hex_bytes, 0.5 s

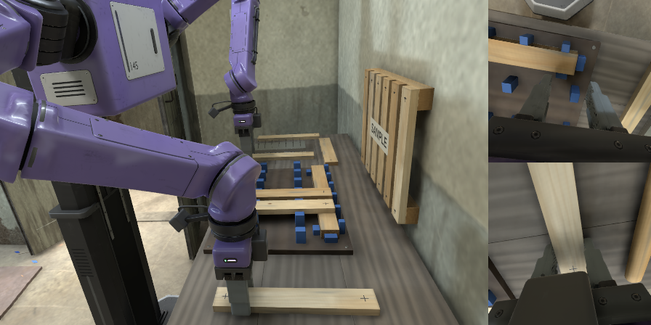R -40 376 383, 0 100 0, -12 0 -99, 39. L -17 308 862, 1 100 0, 15 0 99, 48. Base. Camera 1193, -4 36 93, 100 10 0

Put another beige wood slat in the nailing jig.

800800800800800800FF4863CB981081F8007FB7C9800800800
